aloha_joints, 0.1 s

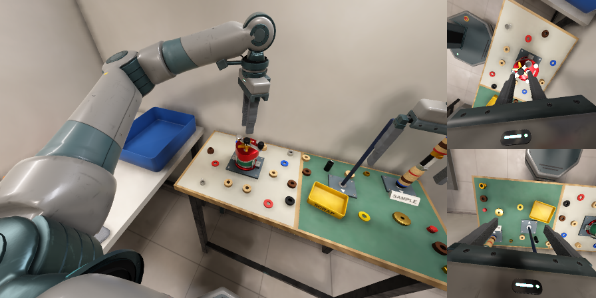R joints 101 44 -82 103 -79 103 -120, 585 -248 992, 0 0 -100, 0 100 0, 128. L joints 98 35 -77 102 100 -105 -164, 585 171 994, 0 0 -100, 79 61 0, 34. Torso joints 588. Base. Camera 131 36 1319, 66 33 -68, 44 -90 0
[1.707, 0.616, -1.349, 1.778, 1.748, -1.838, -2.861, 0.27, 1.767, 0.775, -1.438, 1.798, -1.371, 1.796, -2.086, 1.00, 0.588, 0.000, 0.000, 0.000]

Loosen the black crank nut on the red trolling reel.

[1.671, 0.621, -1.358, 1.802, 1.719, -1.814, -2.874, 0.27, 1.767, 0.774, -1.438, 1.798, -1.371, 1.796, -2.086, 1.00, 0.588, 0.000, 0.000, 0.000]
